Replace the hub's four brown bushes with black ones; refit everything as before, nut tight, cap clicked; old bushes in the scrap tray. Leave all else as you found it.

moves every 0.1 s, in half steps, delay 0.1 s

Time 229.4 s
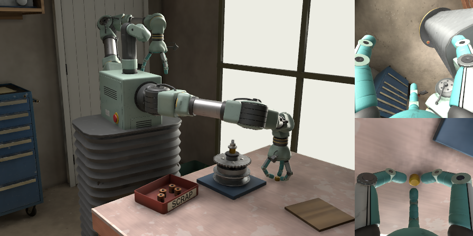C515 R603659593500600499450501587030t500477633i520512632m480511632e561577541 L474562716500600500552500414142t500582647i571459647m429459647e406507737

hold
hold
Rt500505500i497498500m504498500
Rt500512500i490494500m510494500
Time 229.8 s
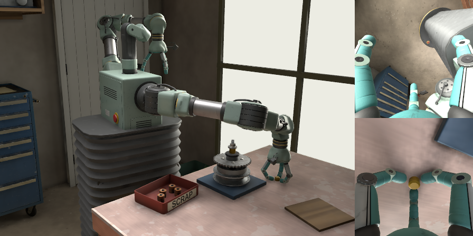C515 R603661594500600499450501587030t500477633i519512632m480511632e561578542 L474562716500600500552500414142t500582647i571459647m429459647e406507736

Rt500512500m510494500
Rt500501499i498498499m502499499
Rt500501496i496497495m504497495
Rt500505494i492495492m508495492
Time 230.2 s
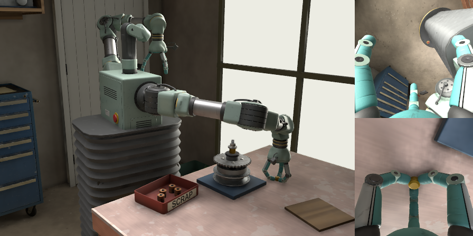C515 R603661594500600499450501587017t500484633i515509633m486508633e561578542 L474562716500600500552500414142t500582647i571459647m429459647e406507736

Ri491495493m509495493
R498492499i492496495
R497482501m508496495
R492464499
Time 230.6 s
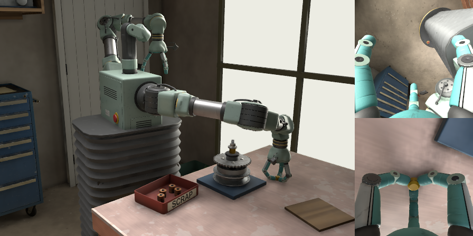C515 R603660593500600499450501587015t500484631i514508631m487507631e561578542 L474562716500600500552500414142t500582647i571459647m429459647e406507737

R481444498
R463424494
R445406490
R429400487e471460454
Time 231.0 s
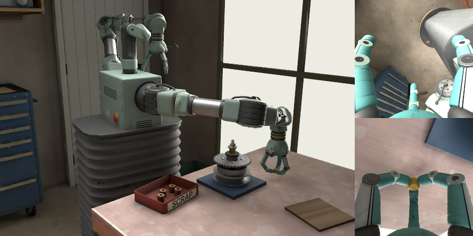C515 R599651593501600499450501587015t500484631i514508631m487507631e559575539 L474562716500600500552500414142t500582647i571459647m429459647e406507736

R423398485e467460452
R419402485
R419404485
R417404484
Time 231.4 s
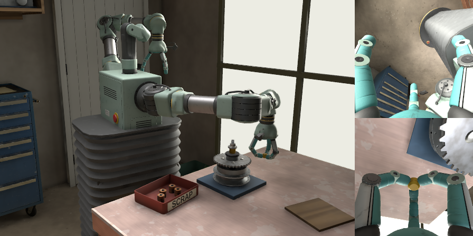C515 R586633590501600500450501587015t500484631i514508631m487507631e553568530 L474562716500600500551500414142t500582647i571459647m429459647e406507737

R415404483
R413408484
R408412485
R404422483
